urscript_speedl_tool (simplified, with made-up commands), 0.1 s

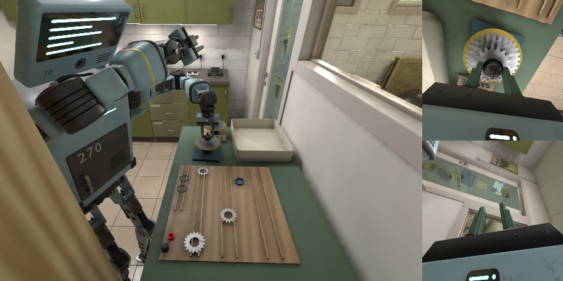R -50 109 843, 44 -2 90, -49 -84 22, 29. L -12 565 901, 0 100 0, -100 0 2, 42. Base. Camera 688, 1 55 83, 100 -1 0

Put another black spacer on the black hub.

right: speedl(in_tool([0.000, 0.000, 0.000, 0.00, 0.00, 0.00]), a=5)
right: rq_move(187)
left: speedl(in_tool([0.000, 0.000, 0.020, 0.00, 0.00, 0.00]), a=5)
left: rq_move(176)
set_base([0.000, 0.000, 0.00])
